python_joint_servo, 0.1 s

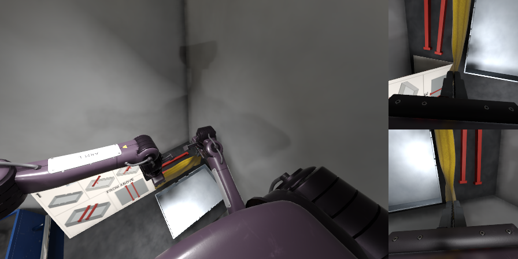R joints -1 -4 10 112 -1 -97 77, 474 -269 1031, 22 2 -97, 97 6 22, 3. L joints 88 6 -111 91 -68 -15 -92, 458 -25 1032, 22 1 -98, -97 -6 -22, 3. Torso joints 930. Base. Camera 126 -40 1644, 61 -35 -71, -50 -87 0
right.servo_j([-0.018, -0.063, 0.167, 1.950, -0.013, -1.699, 1.350])
right.gripper.move(0.003)
left.servo_j([1.542, 0.100, -1.938, 1.584, -1.195, -0.260, -1.597])
left.gripper.move(0.003)
torso.move(0.930)
base.move(0.000, 0.000, 0.000)

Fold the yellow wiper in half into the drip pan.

right.servo_j([-0.018, -0.062, 0.166, 1.950, -0.013, -1.698, 1.351])
right.gripper.move(0.005)
left.servo_j([1.542, 0.099, -1.938, 1.583, -1.194, -0.260, -1.599])
left.gripper.move(0.004)
base.move(0.000, 0.000, -0.001)
